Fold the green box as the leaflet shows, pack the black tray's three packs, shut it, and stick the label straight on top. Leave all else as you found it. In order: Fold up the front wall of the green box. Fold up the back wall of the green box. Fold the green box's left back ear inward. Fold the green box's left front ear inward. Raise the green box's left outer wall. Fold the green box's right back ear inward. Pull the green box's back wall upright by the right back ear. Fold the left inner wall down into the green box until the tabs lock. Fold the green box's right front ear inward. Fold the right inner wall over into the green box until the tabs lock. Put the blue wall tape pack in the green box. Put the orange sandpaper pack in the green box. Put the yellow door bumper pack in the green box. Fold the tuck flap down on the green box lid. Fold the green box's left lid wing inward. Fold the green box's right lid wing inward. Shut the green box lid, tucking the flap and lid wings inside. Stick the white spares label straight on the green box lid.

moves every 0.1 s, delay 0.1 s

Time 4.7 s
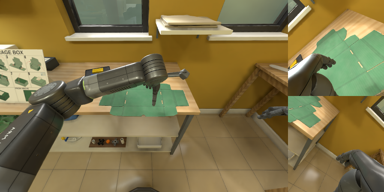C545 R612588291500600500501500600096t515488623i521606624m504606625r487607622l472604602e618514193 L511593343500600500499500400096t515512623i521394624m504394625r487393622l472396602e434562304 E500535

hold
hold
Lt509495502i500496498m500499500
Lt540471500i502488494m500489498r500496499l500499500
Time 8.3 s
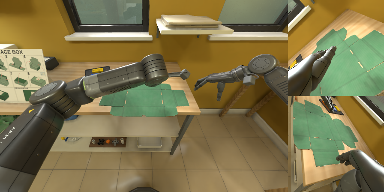C546 R578597351494600500421495562096t515488623i521606624m504606625r487607622l472604602e619572269 L512593342500600500499500400029t555396575i526359600m505347602r482355597l461379588e435562303 E500535

R457489514501484497500
R461489510501486497500
R466490507500488498500
R471491505500490498500
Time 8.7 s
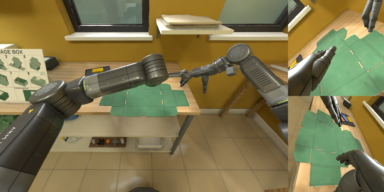C546 R564594356497600500411498545096t515488623i521606624m504606625r487607622l472604602e611571279 L512593342500600500499500400029t555396575i526359600m505347602r482355597l461379588e435562303 E500535

R477492504501492498500
R483494502501494499500
R489495501501496499500
R495497499500498500500
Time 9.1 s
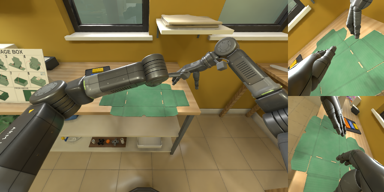C546 R554591359500600500406500533096t515488623i521606624m504606625r487607622l472604602e603569286 L512593342500600500499500400029t555396575i526359600m505347602r482355597l461379588e435562303 E500535

hold
hold
R499499499
hold
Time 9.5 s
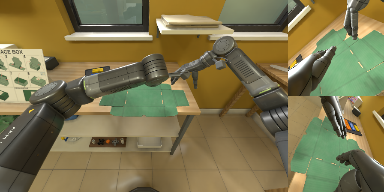C546 R553591359500600500405500532096t515488623i521606624m504606625r487607622l472604602e603569286 L512593342500600500499500400029t555396575i526359600m505347602r482355597l461379588e435562303 E500535

hold
hold
R498498498
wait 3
R487500502500499500500t500504501i500497501m500496500r500496500l500497502 L495502490499500500500
R474501504500497500500t500509501i500491501m500491500r500491500l500493504 L491504481
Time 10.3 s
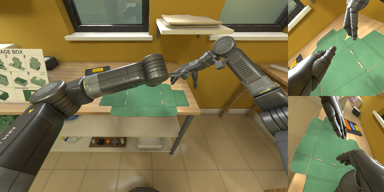C546 R553591359500600500405500532096t515488623i521606624m504606625r487607622l472604602e603569286 L512593342500600500499500400029t555396575i526359600m505347602r482355597l461379588e435562303 E500535

R464501506500496499500t500511501i500489501m500488500r500488500l500491504 L488506476498500500500e486500498
R465501506500496499500t500512500i500488500m500488500r500488500l501491504 L488506476498500500500e485493498
R466501506501496500500t500512500i500489500m500488500r500488500l501492503 L488506476498500500500e486494498
R467502506501496500500t500512500i500489500m500488500r500488500l500491502 L489506476498500500500
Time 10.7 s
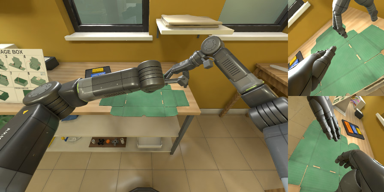C546 R542592361500600499404501528080t515499624i521594626m504594625r488595622l472595607e595568291 L508595334500600498499498400029t555396575i526359600m505347602r482355597l461379588e431562303 E500535

R467502506500496500500t500513500i500488500m500488500r500488500l500491502 L489506477497500500500
R467502506500497500500t500506500i500496500m500495500r500495500l500493501 L490506476
R466502506500497500500t500504500i500495500m500495500r500495500l500494500 L489506476497500500500e489498497
R466502506501496500500t500499500i500499500m500499500 L489507475e488491497
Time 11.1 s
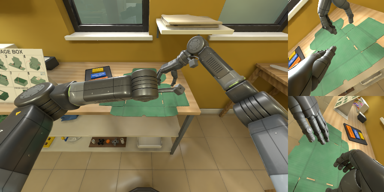C546 R527593364500600499403500523052t515513624i521581626m504581625r488581622l472584609e583568297 L504598324500600495499495400029t555396575i526359600m505347602r482355597l461379588e425563301 E500535

R466501506501496500500t500507499i500495499m500497499 L489506476498500500500e488491497
R467502506500496500500t500501500i500498500m500498500 L490506476498501500500e489493498
R467502506500496500500t500507500i500496500m500498500 L490506477497501500500e489491497
R468503506500497500500t500499500i500501500 L489506477497500500500e490494497
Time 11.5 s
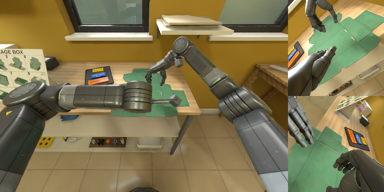C546 R514594367500600499401500517046t515517624i521577625m504578625r488579622l472580609e570565301 L500601314500600492499492400029t555396575i526359600m505347602r482355597l461379588e420559300 E500535

R470503505501497500500t500499500i500501500 L489506476e491498497
R474509504501497500500 L490506476498500500500e492497497
R482516503 L491506476498500500500e492491497
R491523501 L491506477497500500500e493494497
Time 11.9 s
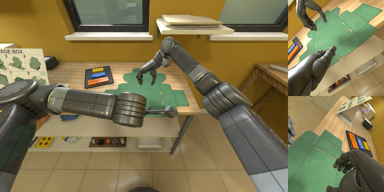C546 R503598370500600500401500513046t515516624i521578625m504577625r488578622l472580609e559564302 L496604305500599489499489401029t555396575i526359600m505347602r482355597l461379588e417557299 E500535

R498530499500500500500 L493510479e496502499
R501533499 L497513482497500500500
R501532500 L504520489
R501530499 L509526495498500501500
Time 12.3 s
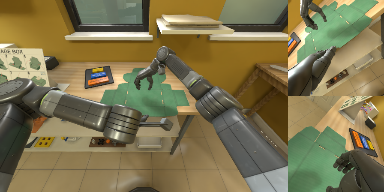C546 R501610370501600500401501512046t515516624i521578625m504577625r488578622l472580609e558570302 L493609297501599486499486401029t555396575i526359600m505347602r482355597l461379588e417559299 E500535

R500524498 L511531498501501501500
R501518498 L508533500505500500500
R501509499 L505534500509500499500
R501505499m500501500 L501532500511500500500e508518499
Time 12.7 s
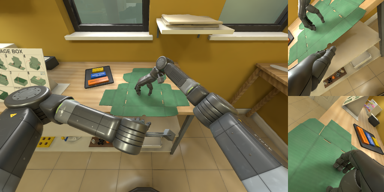C546 R501618370500600500401500512046t515516624i521578625m504577625r488578622l472580609e558574301 L496620297500599487499487401029t555396575i526359600m505347602r482355597l461379588e420565300 E500535

L500526500510500500500e507514500
L500518501508500500500e505510500
L500510501
hold
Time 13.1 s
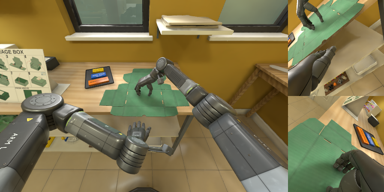C545 R501619371500600500401500512046t515516624i521577625m504578625r488578622l472580609e557574302 L497632298500600501499501400029t555396575i526359600m505347602r482355597l461379588e423573300 E500535

Rm500501501
Rt500500501 L500499499
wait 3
L500498499
Rt499499500
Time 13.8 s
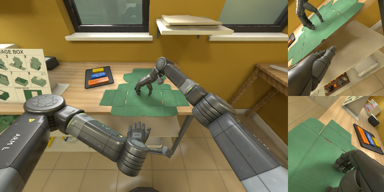C545 R501619371500600500401500512046t515516625i521578625m504578625r488578622l472580609e557574302 L497632299500600501499501400029t555396575i526359600m505347602r482355597l461379588e424573300 E500535

hold
hold
R501507499 L500508504509500500500
R501508499i500501501 L500515509516500500500
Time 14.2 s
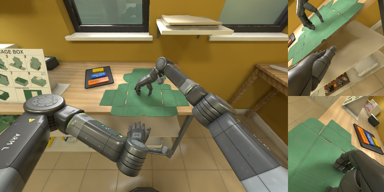C545 R501619371500600500401500512046t515516625i521577625m504577625r488578622l472580609e557574302 L497633299500600505499505400029t555396575i526359600m505347602r482355597l461379588e424573300 E500535

R501509499 L500515513515500500500
Rm499502501 L500507518510500500500
Ri500502500m499502500 L499501517e498494501
R502510498t499500499m499502500 L499494513
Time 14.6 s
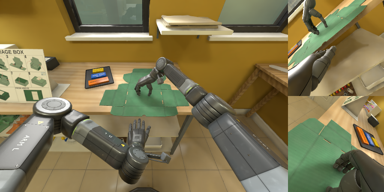C545 R501619371500600500401500512047t515515625i521577626m504577626r488578622l472580609e556574302 L497637306500598521499521402029t555396575i526359600m505347602r482355597l461379588e426575301 E500535

Ri500503500 L500485507498500500500
Rm500502500 L500477504497500500500
L500472505495500499500
R501509499 L500470508494500500500e491477501
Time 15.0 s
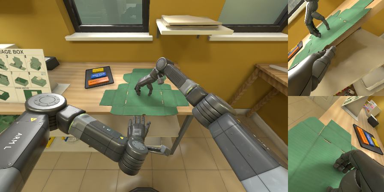C545 R501619371499600500401499512047t515515624i521577625m503578625r488578622l472580609e557574302 L496631308500598518499518402027t555396575i526359600m505349605r482355597l461379588e424572301 E500535

R501509499t499500501 L500469513493500500500m500496496r501500500e491475500
Ri500503501 L500469518493500500500r500499500e490476499
Ri501503501 L500472522493500500500m500495494e490479498
Rt501500501m501500501 L500475524492500500500m500496496r500498498
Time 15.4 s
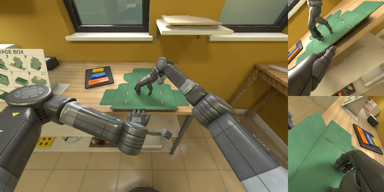C545 R501619372499600501401499513047t514516624i520578626m503580625r488578622l472580609e557574302 L497619313500600507499507400027t555396575i526359600m504350606r482356599l461379588e419561301 E500535

Rm501499500 L501480527491500500500m500496495r500498498
Rm500498500 L501483530491500500500m500494493r501503503
Rt501499500 L500489532491500500500m500491489r500499498
Rt502499500i502502500 L499495531491500500500m501490487
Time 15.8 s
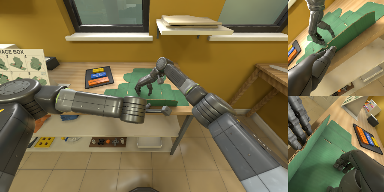C545 R501619372500600501401500513046t514516625i520578626m504578625r488578622l472580609e557574302 L497612323500600494499494400026t555396575i526359600m504352609r483357600l461379588e417557300 E500535

L499500525493500500500m501490486
L500501514m500491487
L500499496502500500500m500492488
L500495480506500500500m500497495e497495499
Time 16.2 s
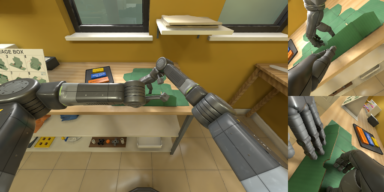C545 R501619372500600501401500513047t514516624i522579625m504577625r488578622l472580609e557574302 L497612329500599488499488401029t555396575i526359600m505347603r482355597l461379588e418557300 E500535

Rt502500501 L499493466510500500500m500495491e497493499
Rm501501500 L497491459511500500500m500498495e499493500
Rt503500501 L491486463509500500500m500498495e495492498
Ri499500500 L485479474506500500500m500498495e488488495
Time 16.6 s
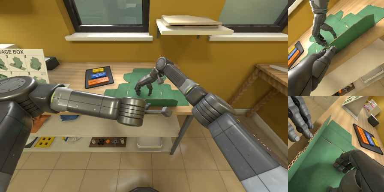C545 R501618371500600501401500513048t514516625i522579625m504578625r488578622l472580609e557574302 L496609316500600501499501400030t555396575i526359600m505345600r482355597l460379588e417555300 E500535

L482476487m500499498l500501500
Rt503499500i499499500m499500500 L484479494m500500499
L490487499
Rt504500500i500499500 Lm500500499l499496495
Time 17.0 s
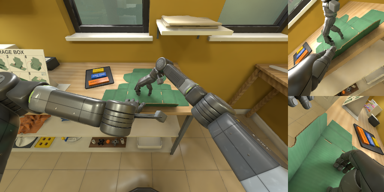C545 R501619372500600501401500512048t514515625i521579625m504578625r488578622l472580609e556574302 L489601312501600505499505400028t555396575i526359600m505348604r482355597l461382591e411551297 E500535

Ri500499500 Lm500500499
Rt505500500 Lm500500499l499496495
Rt505501500 Lm500500499
Ri500498500 Lm500499499
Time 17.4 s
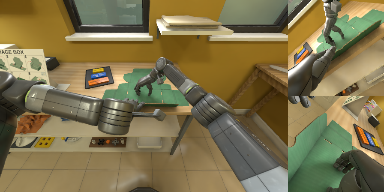C545 R501619372500600501401500512048t514515624i521579625m504578625r488578622l472580609e556574302 L489601312500600505499505400026t555396575i526359600m505351608r482355597l461380588e411550297 E500535

R503508497t505499500i500501500m500502500r500502500l500502500 L496499500500501500500m500495494
R502503494t506499500 L474496503500506500500
R502497490i500501501m501503501 L448493506499511500500
R500496480t504498501 L432491508499514500500e418501438
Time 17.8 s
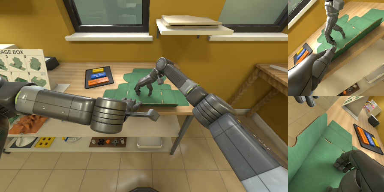C546 R501619369500600500401500512050t518515624i521580625m504580625r488580622l472582609e559575301 L479600313500600504491504400027t555396575i526359600m505349606r482355597l461380588e397551289 E500535

R499495471t499499501 L429491507498515500500e424504427
R500497465t496500500m500499500e534514492 L431491506498516501500e437505423
R501499465500499500500i500500499e530511492 L432492507499516501500e451508424
R501500466e526510491 L433493510499515501500e465508431
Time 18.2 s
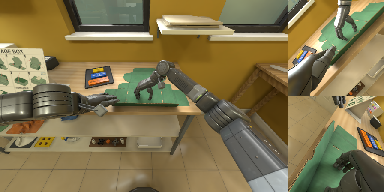C546 R501617359501600501401501512051t517514625i521580626m505581626r488580622l472582609e569579299 L455597315500600501472502404027t555396575i526359600m505349606r482355597l461380588e376552267 E500535

R501501468 L437496514500514501500e478508446
R502500470499499501500 L450502527503514501500
R502501471499498500500 L465510540506513502500
R502500472 L479517553508513503500
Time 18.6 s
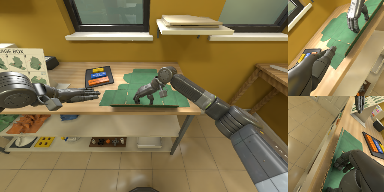C546 R501618346501600500401501511051t515514624i521580625m504580626r488580622l472582609e581584295 L431597327500600504452504412027t555396575i526359600m505349606r482355597l461380588e366555246 E500535

R501500472500498500500 L486520560510512504500
R502500472 L489522562511512503500
R501500472500498500500 L489522562511511503500e516507536
R501501474503498500500 L489522563511511503500
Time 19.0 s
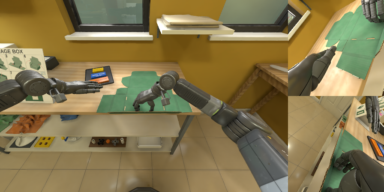C546 R501618336501600501400501509051t515514624i521580625m504580626r488580622l472582609e585586292 L426605348499599516440512421027t555396575i526359600m505349606r482355597l461380588e369557255 E500535

R501503479508499500500 L489521563511512503500
R501506486516500499500 L490521559511511503500
R501509492522500498500 L492518552510510503500
R501511495525499498500i500500501 L496512536507507502500
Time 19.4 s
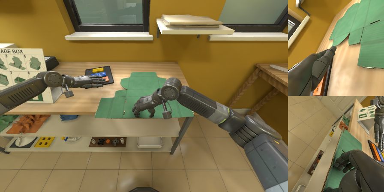C546 R501619329502599516400500508051t515514624i521580625m504580626r488580622l472582609e591588288 L421613373499596529429520433027t555396575i526359600m505349606r482355597l461380588e378563269 E500535

R501511496525499498500m499500500 L499506519504504501500
R501508497521500498500 L501501507
R501506498516500499500
hold
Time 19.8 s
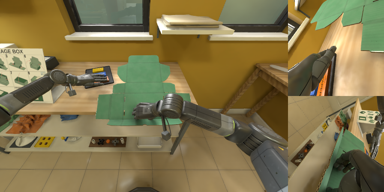C546 R501622329504588547400500507051t515514624i521580626m504580625r488580622l472582609e596593283 L420616381499594534425522438027t555396575i526359600m505349606r482355597l461380588e384568277 E500535

R501502501503500500500i500499500
R501500501
Ri500499499
Rm501501500 L501499499
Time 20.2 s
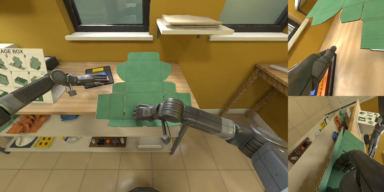C546 R501623329503587550400500507050t515514624i521580626m504579625r488580622l472582609e596594282 L420616381499594534425522437027t555396575i526359600m505349606r482355597l461380588e384568277 E500535

hold
hold
hold
L501498499
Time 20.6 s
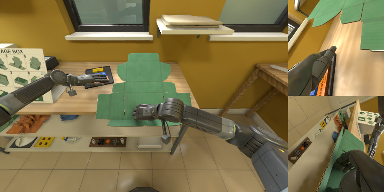C546 R501623329503587550400500507050t515514624i521579625m504580625r488580622l472582609e596594282 L420616381499594534425522438027t555396575i526359600m505349606r482355597l461380588e384568277 E500535

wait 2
L517507506
Ri500500501m499501501 L532516513e519505518
Ri500501501 L543522517500501500500e527508525
L542521518e529508524
